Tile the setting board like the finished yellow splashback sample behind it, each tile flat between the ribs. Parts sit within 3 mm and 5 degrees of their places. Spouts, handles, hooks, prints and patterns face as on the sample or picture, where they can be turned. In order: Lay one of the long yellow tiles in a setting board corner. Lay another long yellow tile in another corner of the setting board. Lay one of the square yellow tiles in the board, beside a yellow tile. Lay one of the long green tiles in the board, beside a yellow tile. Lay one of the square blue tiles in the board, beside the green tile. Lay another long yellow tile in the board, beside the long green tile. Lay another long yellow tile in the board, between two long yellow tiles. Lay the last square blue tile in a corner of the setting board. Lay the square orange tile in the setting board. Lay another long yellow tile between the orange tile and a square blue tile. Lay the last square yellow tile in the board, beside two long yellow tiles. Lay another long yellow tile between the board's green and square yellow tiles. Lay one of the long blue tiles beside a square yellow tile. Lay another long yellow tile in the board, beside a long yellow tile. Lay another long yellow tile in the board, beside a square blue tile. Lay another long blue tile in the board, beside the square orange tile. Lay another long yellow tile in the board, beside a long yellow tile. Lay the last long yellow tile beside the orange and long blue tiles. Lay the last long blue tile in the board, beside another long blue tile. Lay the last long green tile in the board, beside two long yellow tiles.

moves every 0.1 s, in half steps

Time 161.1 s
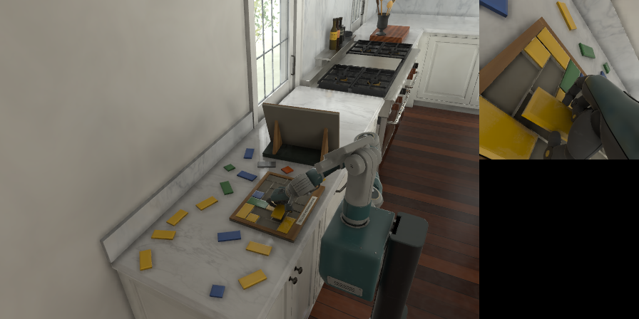C533 R530765550512597521413500550026t516519607i516575607m506545562r490542556l478542551e619698564

R503520499502500497500
R502522501
R501518498
R500512496
R499506495
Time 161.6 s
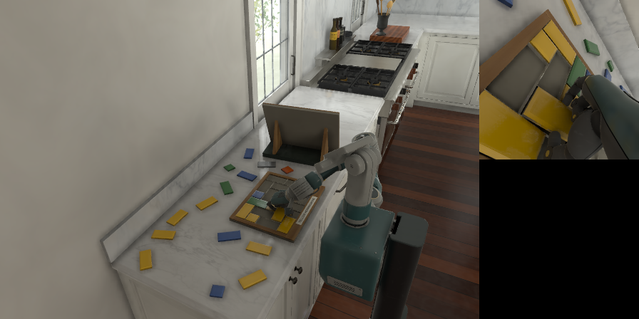C533 R531770551513597522413501550026t516519607i516575607m506545562r490542556l478542551e617699564

R499502495
Re503508499
hold
hold
Rt500511497i502489497r500501500
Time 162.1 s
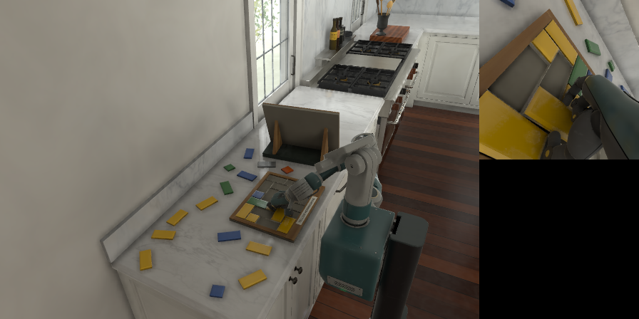C533 R530770550514597522413501550026t516520607i516575607m506545562r490542556l478542551e616700565

R499496497t500504499i501496499r500501500
R499494497t500499500i500501500r500499500
R500494496t499498501r500499500
R500492496t499498501i500502500
R499488497t499498501i499502500
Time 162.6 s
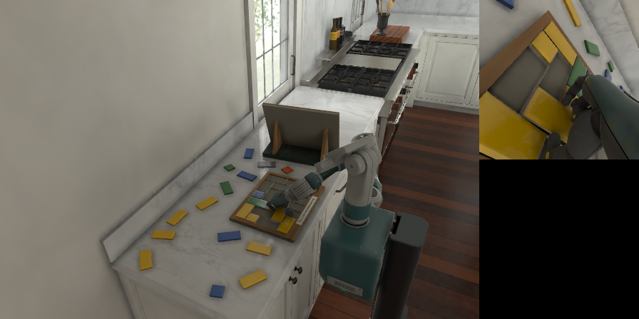C533 R530769550513597522413501550029t516517608i516577608m506545562r490542556l478542551e617700565

R500476496t500497502i499503503m500499503r500499502l500499501
R498464492t500497502m500498507r500497503l500499503
R484456472499498502500t500498501m500498507r500499506l501498506
R466458449496494502500t500499500m500499507l500500504
R450472428496492502500m500500505r500500503l500500502
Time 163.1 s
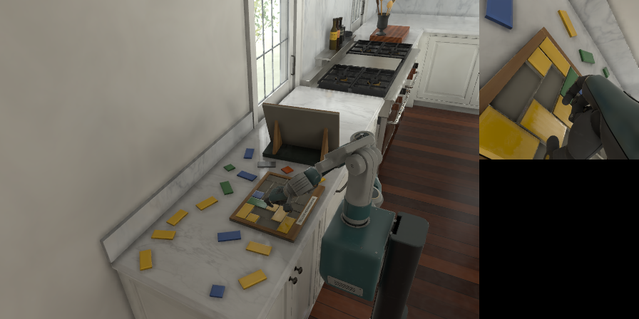C533 R527761545512597521412500548033t515514610i515580611m506543570r490540562l478540556e612697566

R440486417495492501500r500500502l500500502
R439496412493490503500r500500502
R439500412493490503500m500500501r500500502e389480503
R439498412493490503500r500500502l500500502e384482491
R439498412493490503500r500500502e390488485
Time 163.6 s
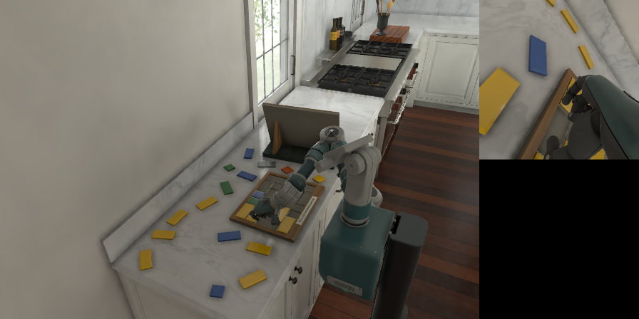C533 R510759523508598517408501540033t515514609i515580611m506543574r490540565l478540558e581691567

R440500410493490503500e394496478
R439498412492490505500l501499501e399498469
R439498412492490505500
R439498412493490503500
R439498412492490502500
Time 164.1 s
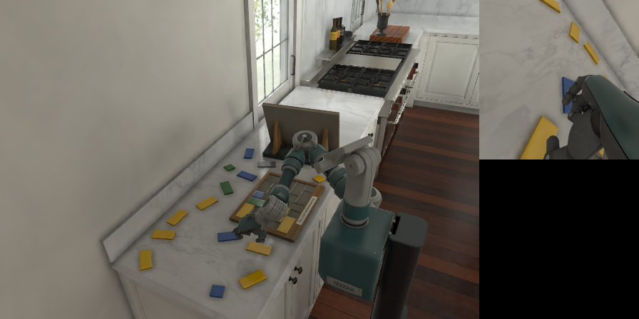C533 R494759500504599511405500532033t515514609i515580611m506543574r490540566l479539560e553691558

R439498412492490502500
R439500412492490505500
R439500412492490505500
R441498413492490502500
R442500414492490502500
